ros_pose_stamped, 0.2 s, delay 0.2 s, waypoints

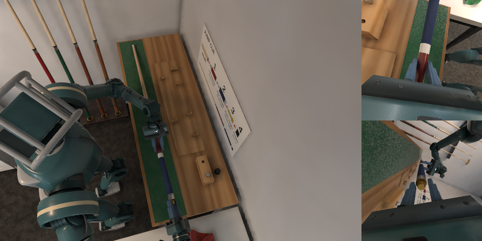R 394 -241 120, -1 99 -10, -57 8 82, 32. L 394 26 95, 0 -58 -82, -100 0 -1, 24. Base. Camera 325 -412 1217, 16 44 -88, 97 -25 5
right_pose: {position: {x: 0.3942, y: -0.2407, z: 0.1197}, orientation: {x: -0.226, y: 0.708, z: 0.640, w: 0.195}}
right_gripper: {position: 0.0315}
left_pose: {position: {x: 0.3943, y: 0.0263, z: 0.0951}, orientation: {x: 0.673, y: -0.675, z: 0.217, w: 0.213}}
left_gripper: {position: 0.0242}
base: {forward: 0.0000, left: 0.0000, turn_left: 0.000}

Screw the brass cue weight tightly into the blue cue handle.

right_pose: {position: {x: 0.3940, y: -0.2411, z: 0.1195}, orientation: {x: -0.528, y: 0.527, z: 0.474, w: 0.467}}
left_pose: {position: {x: 0.3940, y: 0.0274, z: 0.0956}, orientation: {x: 0.673, y: -0.673, z: 0.219, w: 0.214}}
left_gripper: {position: 0.0007}
base: {forward: 0.0002, left: -0.0002, turn_left: -0.001}
